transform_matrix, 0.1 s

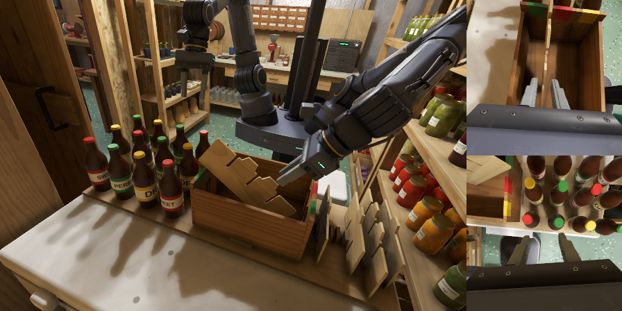R 381 -289 289, 29 5 -95, 17 -98 0, 49. L 549 43 193, 0 -58 -81, -100 -1 1, 23. Base. Camera 979 64 500, -80 -28 -53, -36 93 5
right matrix: 0.940 0.175 0.292 0.381 0.167 -0.985 0.052 -0.289 0.297 0.000 -0.955 0.289; gripper: 0.049
left matrix: 0.011 -1.000 0.001 0.549 -0.812 -0.009 -0.583 0.043 0.583 0.006 -0.812 0.193; gripper: 0.023
base: 0.000 0.000 0.000

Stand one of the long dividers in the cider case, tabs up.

right matrix: 0.940 0.175 0.292 0.381 0.167 -0.985 0.052 -0.289 0.296 0.000 -0.955 0.289
left matrix: 0.004 -1.000 -0.005 0.549 -0.812 0.000 -0.584 0.024 0.584 0.007 -0.812 0.174
